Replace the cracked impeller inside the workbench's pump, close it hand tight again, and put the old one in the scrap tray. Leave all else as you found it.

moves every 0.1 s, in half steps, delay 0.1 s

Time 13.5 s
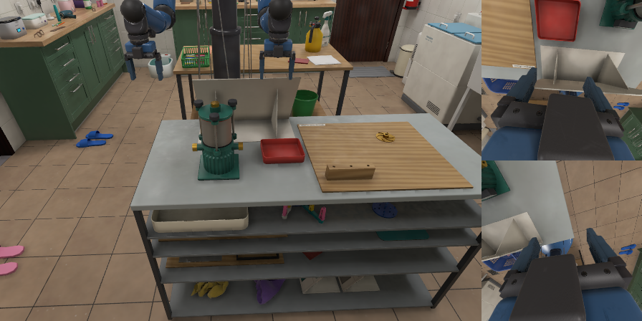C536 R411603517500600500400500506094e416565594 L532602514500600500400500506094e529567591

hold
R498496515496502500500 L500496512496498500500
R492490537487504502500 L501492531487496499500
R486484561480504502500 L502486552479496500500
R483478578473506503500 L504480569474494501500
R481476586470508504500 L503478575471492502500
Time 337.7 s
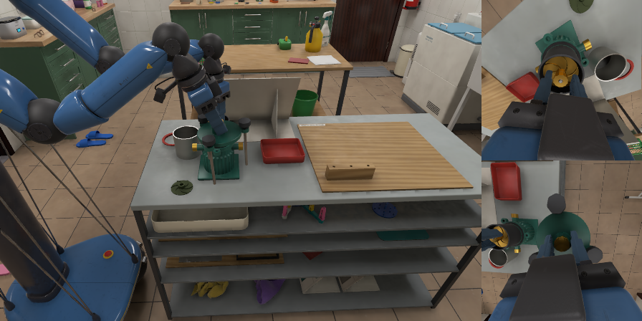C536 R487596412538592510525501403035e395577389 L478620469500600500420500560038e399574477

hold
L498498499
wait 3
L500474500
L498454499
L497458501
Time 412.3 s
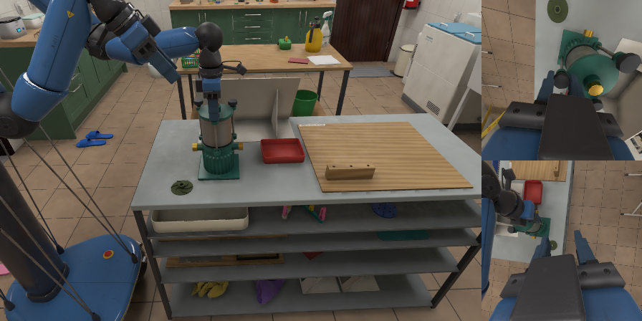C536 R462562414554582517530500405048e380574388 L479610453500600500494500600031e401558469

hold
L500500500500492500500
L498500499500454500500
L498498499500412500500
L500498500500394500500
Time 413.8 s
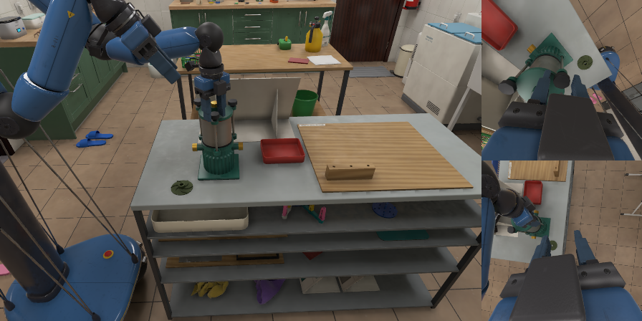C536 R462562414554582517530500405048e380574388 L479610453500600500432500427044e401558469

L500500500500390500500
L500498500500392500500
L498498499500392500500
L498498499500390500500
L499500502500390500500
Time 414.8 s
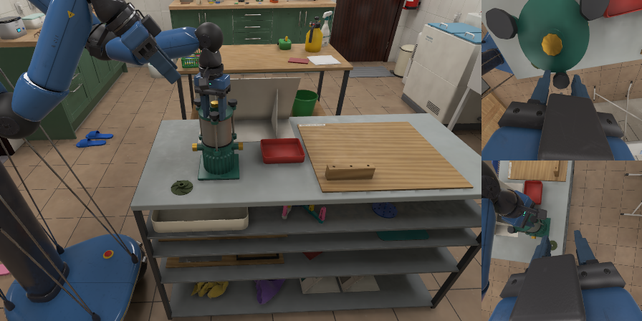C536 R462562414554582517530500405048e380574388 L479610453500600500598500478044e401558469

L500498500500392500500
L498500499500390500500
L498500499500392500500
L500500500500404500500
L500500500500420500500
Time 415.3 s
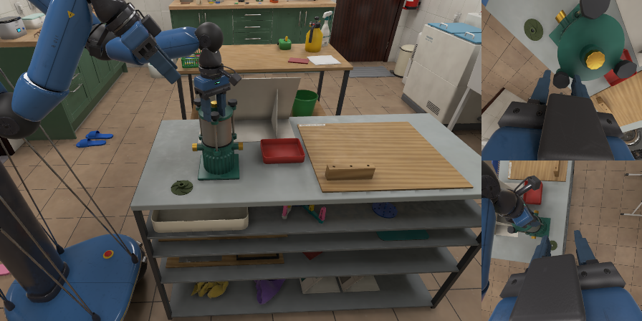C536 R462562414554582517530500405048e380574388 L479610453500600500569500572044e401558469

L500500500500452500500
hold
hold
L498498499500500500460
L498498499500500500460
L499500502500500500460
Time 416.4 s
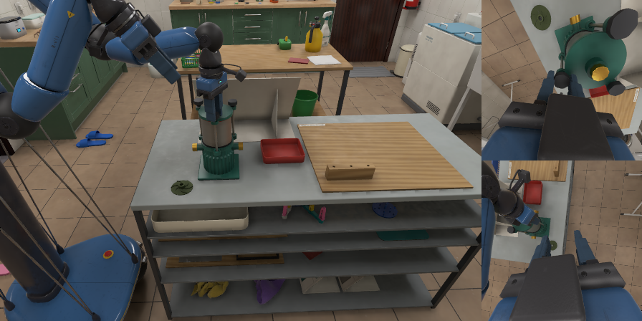C536 R462562414554582517530500405048e380574388 L479610453500600500545500589031e401558469

L500500500500588500500
L499500502500606500500
L499500502500608500500
L499500502500608500500
L500500500500610500500
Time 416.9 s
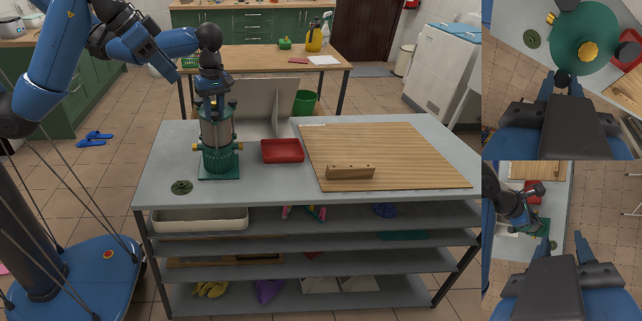C536 R462562414554582517530500405048e380574388 L479610453500600500594500533031e401558469

L502500501500610500500
L502500501498610499500
L502500501498608499500
L502500501500608500500
L502500501500610500500
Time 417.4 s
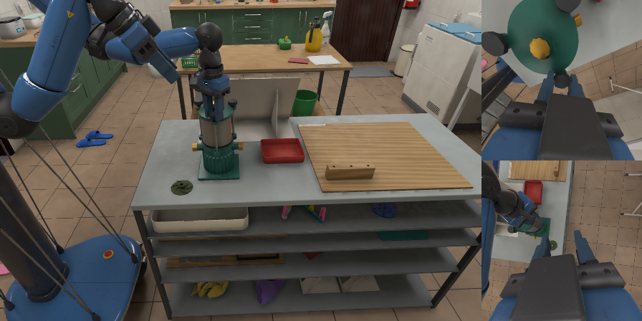C536 R462562414554582517530500405048e380574388 L479610453500600500576500435031e401558469

L502500501498610499500
L502500501498610499500
L502500501498608499500
L502500501498608499500
L502500501498610499500
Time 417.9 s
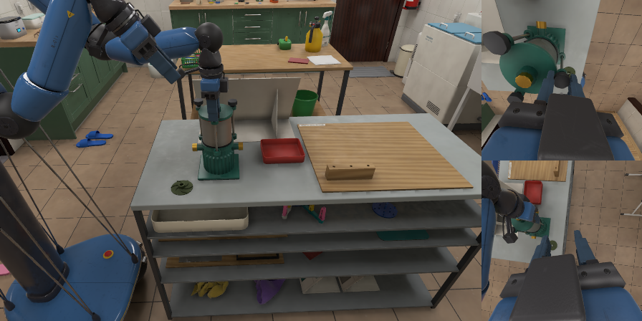C536 R462562414554582517530500405048e380574388 L479610453500600500482500402031e401558469

L500500500498610499500
L500500500497610501500
L500500500499610502500
L500500500500608500500
L500500500500608500500
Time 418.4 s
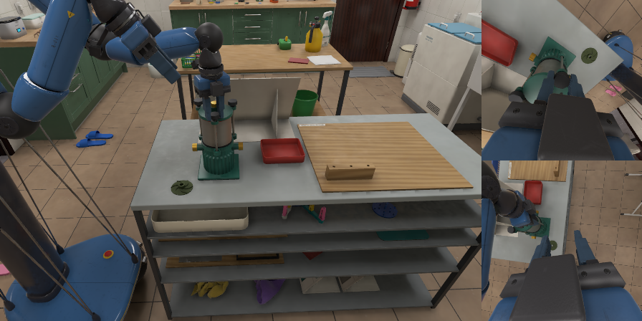C536 R462562414554582517530500405048e380574388 L479610453500600500406500467031e401558469

L500500500499610502500
L500500500499610502500
L500500500500610500500
L500500500500608500500
L500500500500606500500
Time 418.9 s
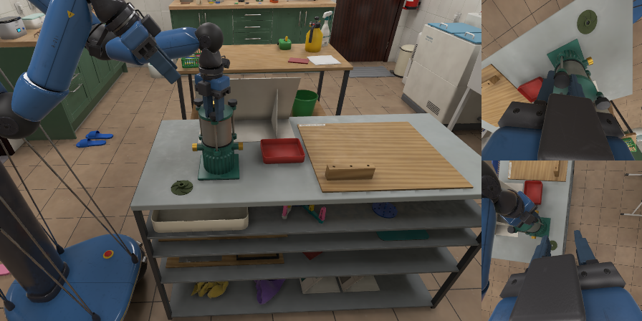C536 R462562414554582517530500405048e380574388 L479610453500600500424500565031e401558469

L500500500500598500500
L500500500500580500500
L500500500500546500500
L500500500500516500500
hold
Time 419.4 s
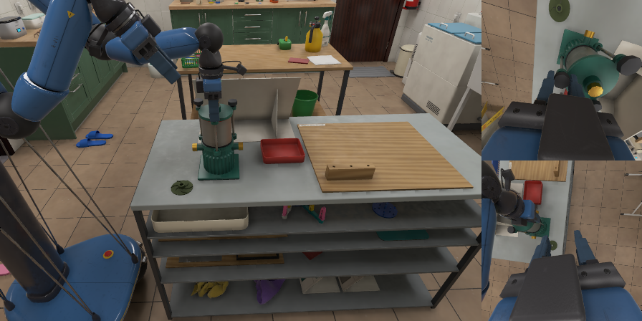C536 R462562414554582517530500405048e380574388 L479610453500600500492500600031e401558469

hold
L500500500500500500515
L500500500500500500513
hold
hold
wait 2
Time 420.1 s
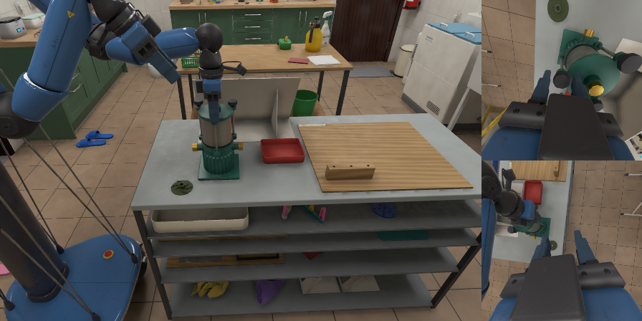C536 R462562414554582517530500405048e380574388 L479610453500600500493500600044e401558469

L499498502500492500500
L499498502500454500500
L498500499500412500500
L498500499500394500500
L500500500500392500500
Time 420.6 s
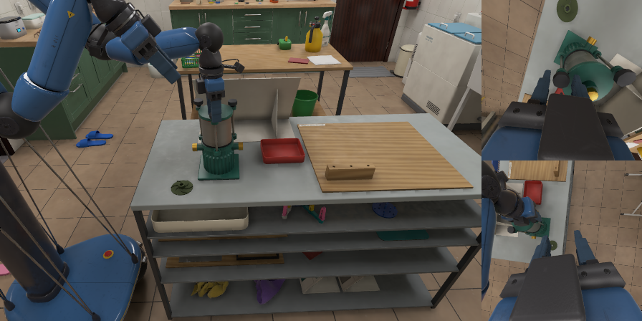C536 R462562414554582517530500405048e380574388 L479610453500600500459500591044e401558469

L500498500500392500500
L500498500500390500500
L498500499500390500500
L498500499500392500500
L500498500500392500500
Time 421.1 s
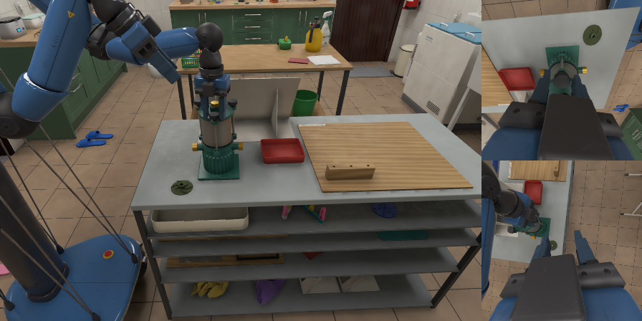C536 R462562414554582517530500405048e380574388 L479610453500600500401500510044e401558469

L500498500499390502500
L500500500499390502500
L500500500500392500500
L500500500500392500500
L500500500500390500500
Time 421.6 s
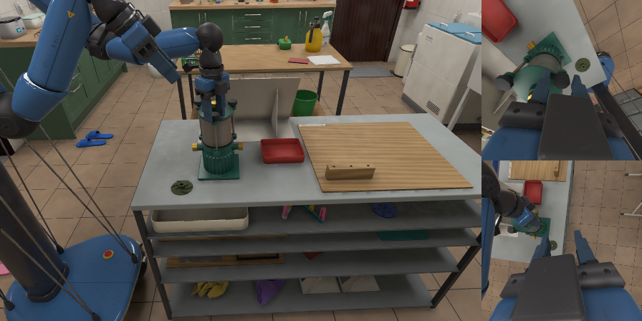C536 R462562414554582517530500405048e380574388 L479610453500600499441500420044e401558469

L500498500502390501500
L498498499500392500500
L498500499500392500500
L499500502500390500500
L500498500500390500500
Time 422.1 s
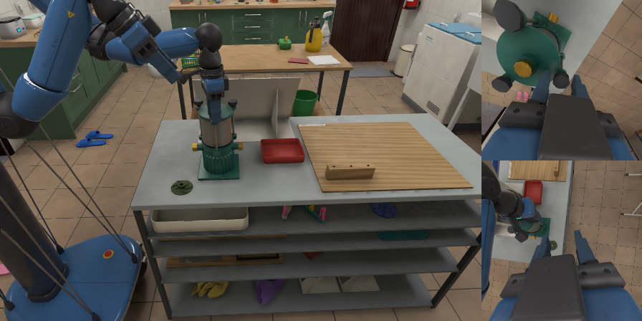C536 R462562414554582517530500405048e380574388 L479610453500600500540500408044e401558469

L500500500500392500500
L500500500500392500500
L500498500500390500500
L500498500500390500500
L500500500500392500500
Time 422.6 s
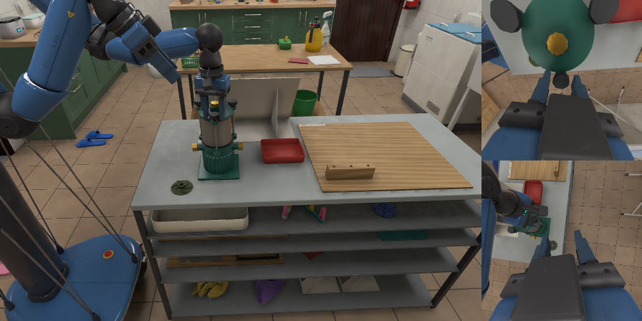C536 R462562414554582517530500405048e380574388 L479610453500600500599500489044e401558469

L497500501500392500500
L497498501500392500500
L500500500500404500500
L500500500500422500500
L500498500500454500500
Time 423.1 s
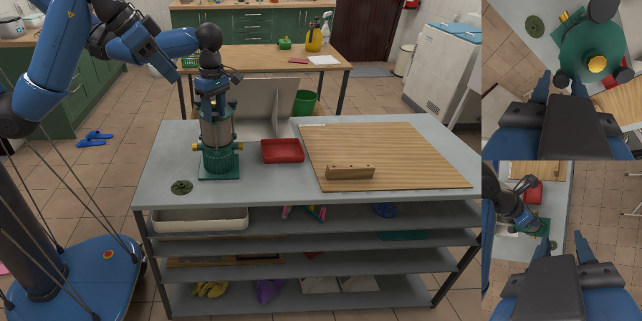C536 R462562414554582517530500405048e380574388 L479610453500600500563500578044e401558469

L500498500500484500500
hold
L498500499500500500460
L498500499500500500460
L500500500500500500460
hold
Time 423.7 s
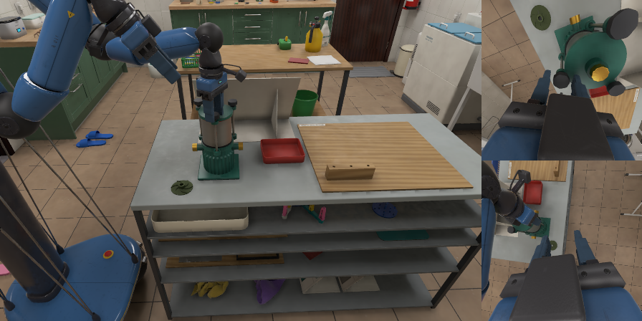C536 R462562414554582517530500405048e380574388 L479610453500600500545500589044e401558469

L500498500500502500465
hold
L499498502500508500500
L499500502500546500500
L500500500500586500500
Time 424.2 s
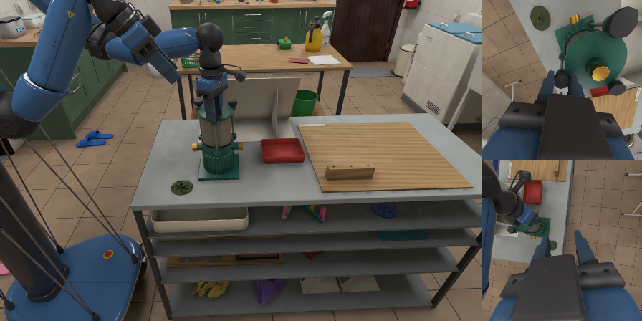C536 R462562414554582517530500405048e380574388 L479610453500600500548500588030e401558469

L500500500500606500500
L500500500500610500500
L499500502500608500500
L499500502500608500500
L502500501500610500500
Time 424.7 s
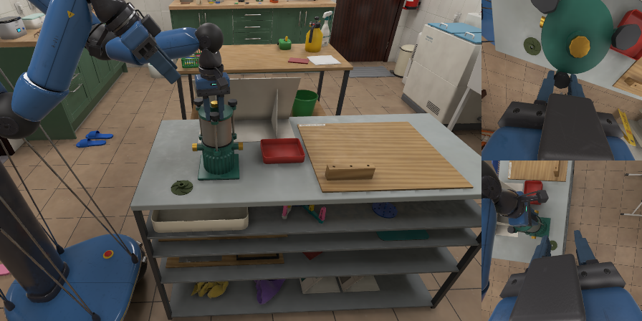C536 R462562414554582517530500405048e380574388 L479610453500600500599500512030e401558469

L502500501498610499500
L502500501498610499500
L502500501500608500500
L502500501500608500500
L502500501498610499500
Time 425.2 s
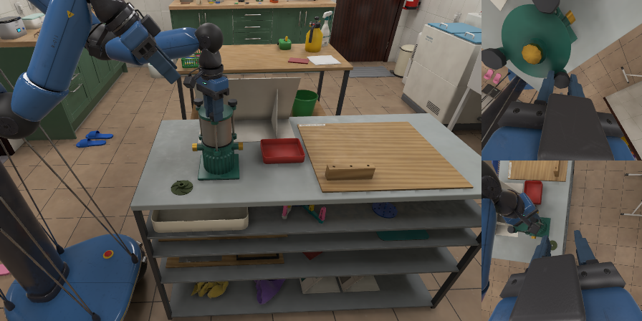C536 R462562414554582517530500405048e380574388 L479610453500600500561500420030e401558469

L502500501498610499500
L502500501498610499500
L502500501498610499500
L502500501498608499500
L500500500498608499500
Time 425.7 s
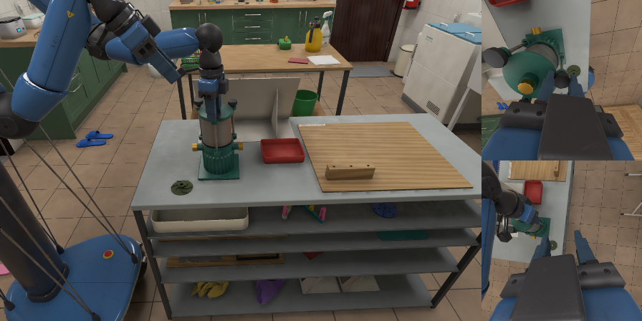C536 R462562414554582517530500405048e380574388 L479610453500600500461500408030e401558469

L500500500497610501500
L500500500499610502500
L500500500500610500500
L500498500500610500500
L500500500499608502500
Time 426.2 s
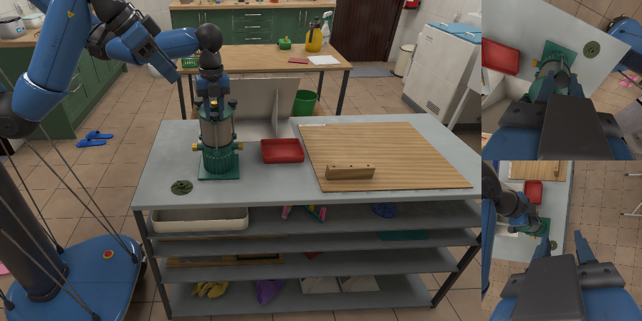C536 R462562414554582517530500405048e380574388 L479610453500600500401500487030e401558469

L500500500499608502500
L500500500500610500500
L500500500500610500500
L500500500500608500500
L500498500500596500500
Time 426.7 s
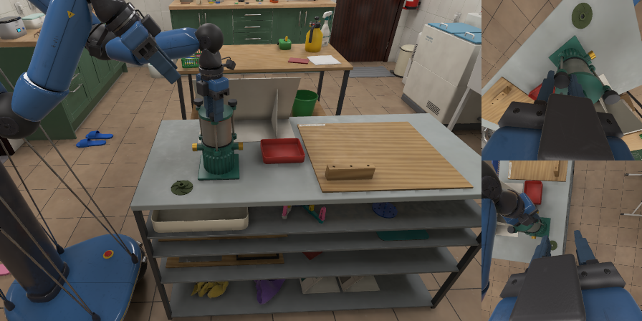C536 R462562414554582517530500405048e380574388 L479610453500600500439500579030e401558469

L500498500500580500500
L500498500500548500500
hold
hold
hold
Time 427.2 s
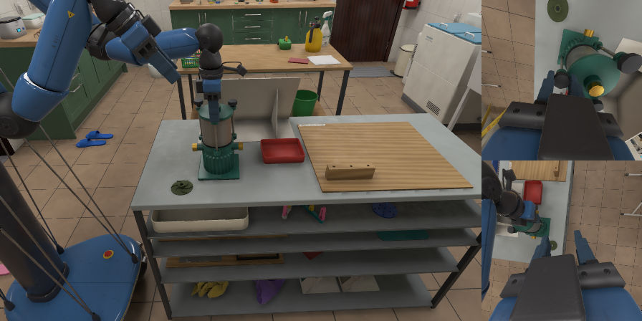C536 R462562414554582517530500405048e380574388 L479610453500600500494500600030e401558469

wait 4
L500496500500500500514
L500496500500500500513
hold
hold
L497500501
hold
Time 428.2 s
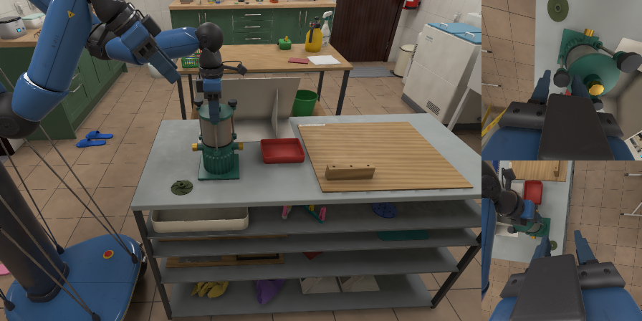C536 R462562414554582517530500405048e380574388 L479610453500600500493500600043e401558469

L500500500499474502500
L500500500500430500500
L500500500500402500500
L498500499500394500500
L498498499500390500500
